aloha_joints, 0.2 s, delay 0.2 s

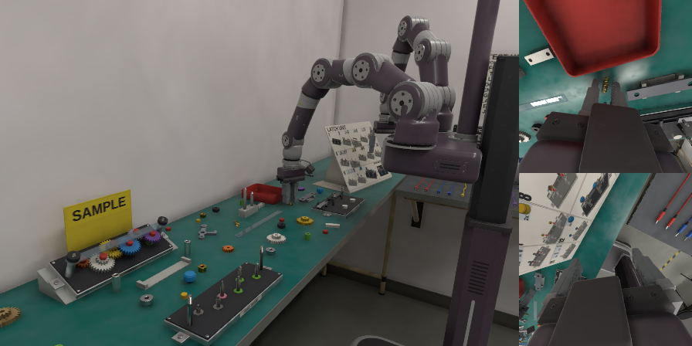R joints 47 17 26 121 -1 16 9, 256 -401 176, -1 0 -100, -82 -57 0, 94. L joints -21 61 20 74 0 25 -5, 478 25 22, 0 0 -100, -44 -90 0, 24. Torso joints 783. Base. Camera -110 1222 450, 50 -83 -24, -85 -52 4
[-0.372, 1.057, 0.349, 1.295, 0.002, 0.443, -0.083, 0.26, 0.824, 0.294, 0.456, 2.109, -0.010, 0.286, 0.152, 1.00, 0.783, 0.000, 0.000, 0.000]

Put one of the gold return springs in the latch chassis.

[-0.372, 1.076, 0.352, 1.283, 0.001, 0.432, -0.083, 0.26, 0.825, 0.294, 0.457, 2.109, -0.010, 0.286, 0.151, 1.00, 0.783, 0.000, 0.000, 0.000]
